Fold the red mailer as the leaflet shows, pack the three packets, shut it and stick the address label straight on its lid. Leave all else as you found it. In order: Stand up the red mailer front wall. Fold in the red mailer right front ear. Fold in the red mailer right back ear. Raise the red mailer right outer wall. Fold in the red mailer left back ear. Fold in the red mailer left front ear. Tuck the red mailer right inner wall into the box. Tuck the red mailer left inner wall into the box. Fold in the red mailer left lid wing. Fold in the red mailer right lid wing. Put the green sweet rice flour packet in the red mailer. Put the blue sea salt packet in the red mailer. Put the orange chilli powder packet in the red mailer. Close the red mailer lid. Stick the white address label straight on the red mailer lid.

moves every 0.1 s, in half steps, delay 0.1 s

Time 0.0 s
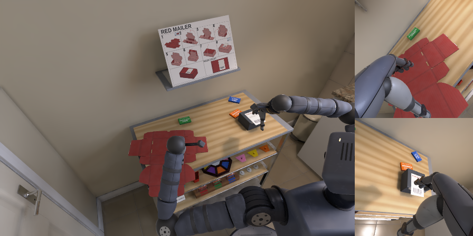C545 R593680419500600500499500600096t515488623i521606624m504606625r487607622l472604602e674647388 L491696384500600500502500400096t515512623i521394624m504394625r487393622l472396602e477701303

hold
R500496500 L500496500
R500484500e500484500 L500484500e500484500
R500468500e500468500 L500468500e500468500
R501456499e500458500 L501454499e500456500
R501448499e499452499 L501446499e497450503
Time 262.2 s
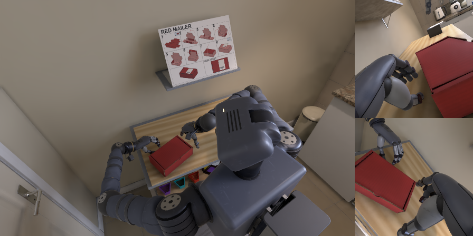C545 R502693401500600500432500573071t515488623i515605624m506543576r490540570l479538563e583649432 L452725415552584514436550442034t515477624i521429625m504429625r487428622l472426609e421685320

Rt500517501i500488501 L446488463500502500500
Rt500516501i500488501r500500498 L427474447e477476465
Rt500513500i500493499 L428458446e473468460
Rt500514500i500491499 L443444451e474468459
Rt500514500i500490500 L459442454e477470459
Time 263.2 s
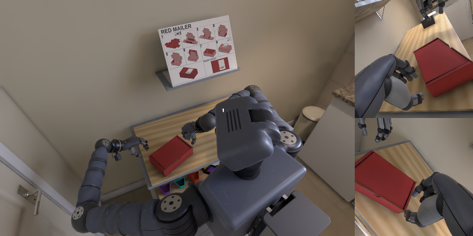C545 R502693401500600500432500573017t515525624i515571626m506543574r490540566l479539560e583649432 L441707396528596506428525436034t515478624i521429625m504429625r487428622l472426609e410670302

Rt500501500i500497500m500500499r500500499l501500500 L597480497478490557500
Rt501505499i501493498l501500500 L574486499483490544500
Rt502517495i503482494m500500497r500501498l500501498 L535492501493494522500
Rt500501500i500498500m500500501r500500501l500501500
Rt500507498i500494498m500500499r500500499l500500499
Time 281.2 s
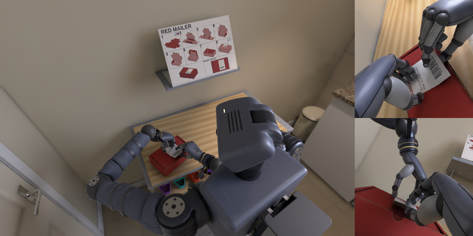C545 R486713399427555540461418542009t515528624i516561625m506542570r491539563l478540557e604728343 L472716407494600494430492429033t515477624i521431625m504429625r487428622l472426609e416665326

Rt501501500m500500502r500500502 Lm500493503
Rm500500502r500500502 Li500488502
Rt501502500 Li500487502
Rt500502500m500501502r500501501
Rt500502500
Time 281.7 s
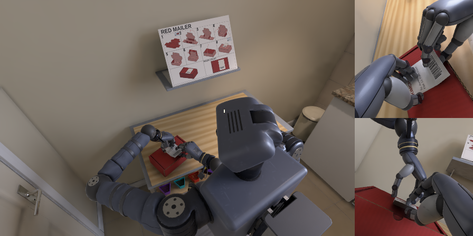C545 R487713399427555540461418542008t515529624i516562625m507542573r490539565l479539559e604728343 L472716406494600495430492429033t515477624i521430625m504429625r487428622l472426609e416665326

R498502504t500502500 Li500487502
R498504507
Li500486501
Li500486501
hold
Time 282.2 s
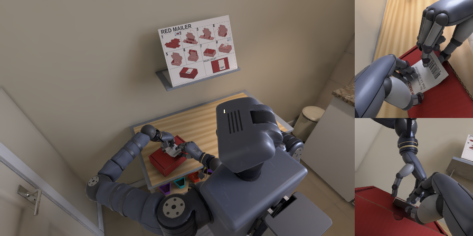C545 R486713399427555540461418542006t515531624i516562625m507543574r490540566l479539559e604728343 L472716406494600495430492429034t515477624i521430626m504428626r487428622l472426609e416665326

Li500486501
R498502504
R501500501
R506500498t500499500 Li500486501
R510500494 Lm500494502
R513498488
R516500485t500501500
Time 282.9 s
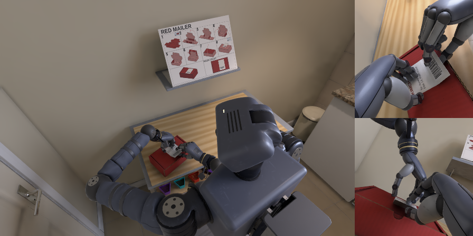C545 R487713398427555540461418542007t515530624i516562625m507543574r490540566l479539559e605728342 L472716407494600495430492429034t515477624i521429626m504428625r487428622l472426609e416665326

R519496483
R524494479
R521492481e522490480 Lm500495502
R509496492e512494492
Re503498500
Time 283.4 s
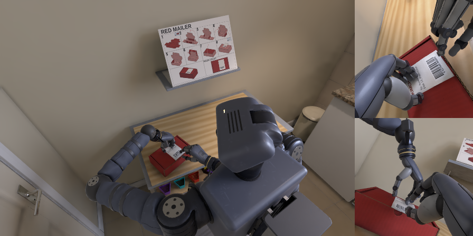C545 R493712392427555540461418542006t515531624i516562625m507543574r490540566l479539559e610725335 L472716406494600495430492429034t515477624i521429625m504428625r487428622l472426609e416665326

R498504504
hold
R510494520499500499500t500491500i500509500 L501520504
R529478551498500494500t500483500i500517500 L506514513
R543468576495500491500i499515500 L514510528
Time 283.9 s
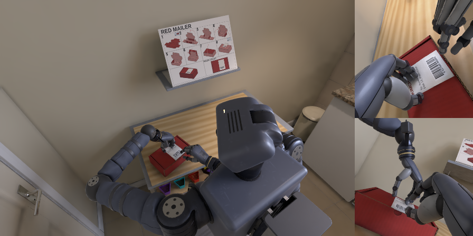C545 R494711392427556540461418542009t515529624i516564625m507543574r490540566l479539559e611725337 L472716407494600495430492429034t515477624i521429626m504428625r487428622l472426609e416665326

R546468588492500488500 L520510544m500495501
R541472589492500488500 L508510530
R537476590494500487500i500501500 L479510494i500492500
R533478588494502487500e538444616 L455512465i500494500m500497501
R530478588494502487500 L445512453i500501500
